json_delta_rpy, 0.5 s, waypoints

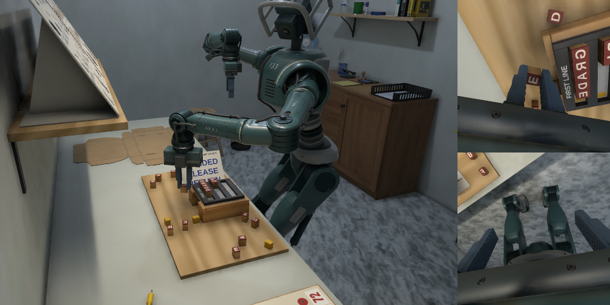R 272 -50 290, 0 0 -100, 0 -100 0, 110. L 445 375 93, 1 0 -100, -98 21 0, 19. Base. Camera 386 1398 628, -7 -92 -39, -100 7 1

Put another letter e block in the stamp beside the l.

{"right": {"position": {"x": 0.0, "y": 0.6, "z": 0.1}}, "left": {"position": {"x": -42.8, "y": -0.3, "z": 69.6}, "rotation": {"roll": 0.0, "pitch": 0.2, "yaw": -62.5}, "grip": 0.08}, "base": {"forward": -0.3, "left": -0.3, "turn_left": 0.0}}
